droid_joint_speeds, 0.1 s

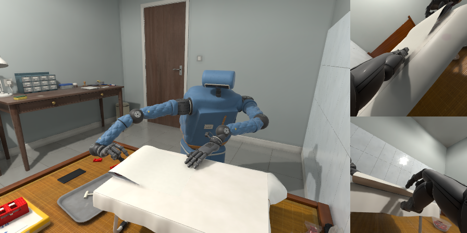R joints 116 79 -147 38 60 98 76, 557 -647 269, 61 67 -42, 51 7 86, 25, tips 17 18 124, 26 75 125, 6 44 75, -13 40 67. L joints 110 -12 -90 68 56 -39 34, 639 -283 220, 15 -27 -95, -47 83 -31, 28, tips 58 -103 74, 33 -143 97, 6 -153 101, -22 -144 97. Torso joints 20. Camera 1436 -623 732, -93 24 -28, 25 97 1

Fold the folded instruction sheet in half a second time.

[-0.06, 0.18, 0.68, 0.44, -0.55, -0.46, -0.05, 0.74, 0.000, 0.000, 0.000, 0.000, 0.000, 0.000, 0.000, 0.000, 0.000, 0.000, 0.000, 0.000, -0.01, 0.00, -0.01, -0.02, 0.01, 0.01, -0.01, 0.86, 0.000, 0.000, 0.000, 0.000, 0.000, 0.000, 0.000, 0.000, 0.000, 0.000, 0.000, 0.000, 0.004]
